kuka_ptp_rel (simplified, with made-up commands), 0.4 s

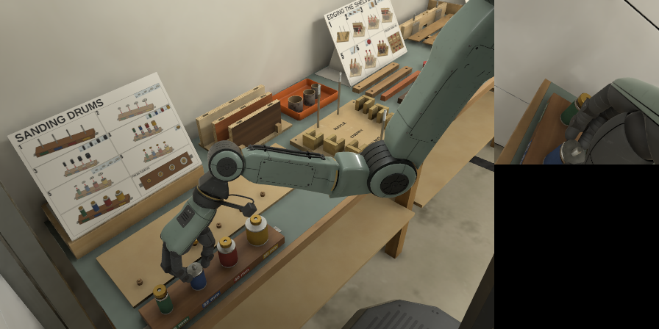R joints -50 16 92 19 -75 -30, 394 499 91, 0 2 -100, 17 99 2, 29, tips 20 31 149, 31 79 150, 8 80 150, -14 51 68. Torso joints 766. Base. Camera -126 736 815, 60 -49 -63, -68 -72 -9

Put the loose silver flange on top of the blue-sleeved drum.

PTP_REL {A1 -0.02, A2 0.19, A3 0.94, A4 -0.10, A5 -1.06, A6 0.39}
GRIP(34.7)
SET_thumb({thumb_x -0.1, thumb_y -4.0, thumb_z 0.2})
SET_index({index_x 0.3, index_y 3.7, index_z 0.1})
SET_middle({middle_x 0.0, middle_y 3.8, middle_z 0.2})
